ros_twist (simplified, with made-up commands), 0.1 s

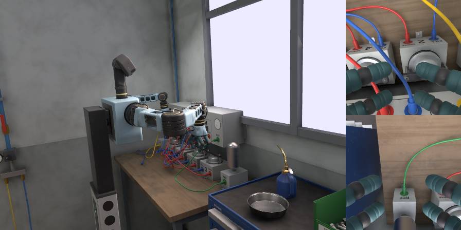R 345 -313 253, -2 0 -100, 0 100 0, 46, tips 19 -31 115, 19 31 115, -19 31 115, -19 -31 115. L 466 347 259, 6 -1 -100, 14 99 0, 23, tips 19 20 109, 19 -19 109, -19 -20 109, -19 20 109. Base. Camera -325 -1436 674, 42 89 -17, 90 -44 -7

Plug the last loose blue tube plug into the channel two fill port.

right_twist: {linear: {x: 0.000, y: 0.000, z: 0.000}, angular: {x: 0.00, y: 0.00, z: 0.00}}
right_gripper: {position: 0.045}
right_thumb: {thumb_x: 0.000, thumb_y: 0.000, thumb_z: 0.000}
right_index: {index_x: 0.000, index_y: 0.000, index_z: 0.000}
right_middle: {middle_x: 0.000, middle_y: 0.000, middle_z: 0.000}
right_ring: {ring_x: 0.000, ring_y: 0.000, ring_z: 0.000}
left_twist: {linear: {x: -0.171, y: -0.010, z: -0.075}, angular: {x: 0.00, y: -0.01, z: -1.32}}
left_gripper: {position: 0.023}
left_thumb: {thumb_x: 0.000, thumb_y: 0.000, thumb_z: 0.000}
left_index: {index_x: 0.000, index_y: 0.000, index_z: 0.000}
left_middle: {middle_x: 0.000, middle_y: 0.000, middle_z: 0.000}
left_ring: {ring_x: 0.000, ring_y: 0.000, ring_z: 0.000}
cmd_vel: {linear: {x: 0.000, y: 0.000}, angular: {z: 0.00}}
